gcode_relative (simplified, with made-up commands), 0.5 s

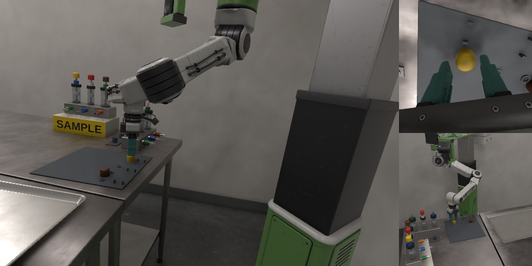R 526 280 52, 0 0 -100, -96 27 0, 43. Base. Camera -314 545 373, 79 -56 -24, -55 -83 12

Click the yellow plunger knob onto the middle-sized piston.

G91 G1 X-0.2 Y-0.3 Z-24.2
